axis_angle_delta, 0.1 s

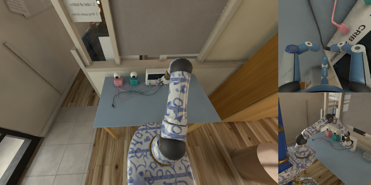R 649 -168 54, 33 -2 -94, 94 -5 33, 31, tips 0 -23 133, 21 12 132, -21 12 132. Base. Camera 14 144 786, 60 -5 -80, -9 -100 0

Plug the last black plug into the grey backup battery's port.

position: -2.5 1.3 2.7; rotation: 0.51 -0.16 -0.84 2.4; gripper: 3.0; thumb: 0.0 -0.1 0.0; index: -0.1 0.0 0.0; middle: 0.2 -0.1 0.0
